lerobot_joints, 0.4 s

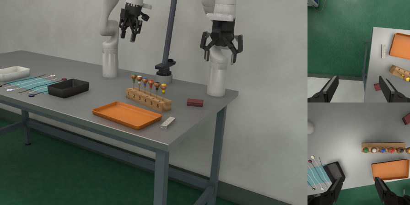R joints 54 19 3 86 9 78 104, 364 -30 298, 11 -15 -98, 39 92 -9, 71. L joints 18 35 59 77 -30 84 -140, 543 457 283, 0 0 -100, 0 -100 0, 85. Camera 1684 750 512, -85 -41 -33, -44 90 4
{"right_j1.pos": 54.1, "right_j2.pos": 18.8, "right_j3.pos": 3.5, "right_j4.pos": 86.4, "right_j5.pos": 9.1, "right_j6.pos": 77.7, "right_j7.pos": 104.3, "right_grip.pos": 83, "left_j1.pos": 17.8, "left_j2.pos": 35.2, "left_j3.pos": 59.3, "left_j4.pos": 76.9, "left_j5.pos": -29.9, "left_j6.pos": 84.1, "left_j7.pos": -140.5, "left_grip.pos": 100}

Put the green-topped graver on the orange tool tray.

{"right_j1.pos": 61.9, "right_j2.pos": 24.7, "right_j3.pos": 6.8, "right_j4.pos": 85.8, "right_j5.pos": 13.4, "right_j6.pos": 78.4, "right_j7.pos": 81.4, "right_grip.pos": 76, "left_j1.pos": 17.8, "left_j2.pos": 35.2, "left_j3.pos": 59.3, "left_j4.pos": 76.9, "left_j5.pos": -29.9, "left_j6.pos": 84.1, "left_j7.pos": -140.4, "left_grip.pos": 100}
